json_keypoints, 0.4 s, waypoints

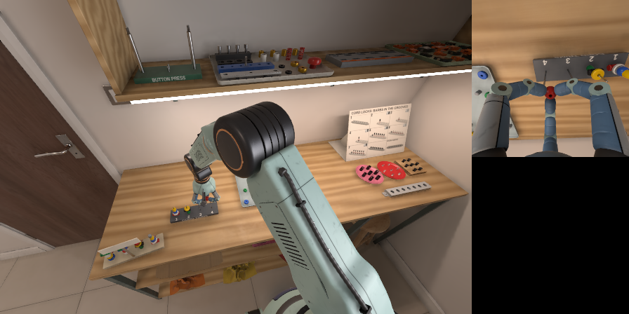R 474 256 96, 0 0 -100, 53 85 0, 15, tips 0 -15 132, 14 7 132, -13 7 132. Base. Camera 48 197 774, 70 -11 -71, -16 -99 0
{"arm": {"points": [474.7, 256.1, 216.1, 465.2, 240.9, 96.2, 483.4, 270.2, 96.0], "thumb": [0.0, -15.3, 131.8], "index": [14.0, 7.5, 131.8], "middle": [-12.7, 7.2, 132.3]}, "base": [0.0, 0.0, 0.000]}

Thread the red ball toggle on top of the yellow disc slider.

{"arm": {"points": [468.8, 339.7, 217.2, 464.0, 331.8, 97.2, 473.3, 349.5, 97.3], "thumb": [0.0, -11.5, 129.0], "index": [8.1, 4.6, 128.1], "middle": [-6.8, 4.3, 129.2]}, "base": [-0.1, -0.1, 0.000]}
